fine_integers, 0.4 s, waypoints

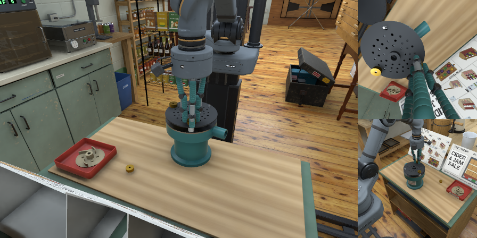R 585 81 1012, 0 1 -100, 10 100 1, 24. Base. Camera 1078 255 1334, -78 -34 -52, -39 92 -2
58538,8136,101172,-1498,-31357,-118,2416,0,0,0

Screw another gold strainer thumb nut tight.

58622,8169,101171,-1581,-31400,-64,3736,-4,69,2
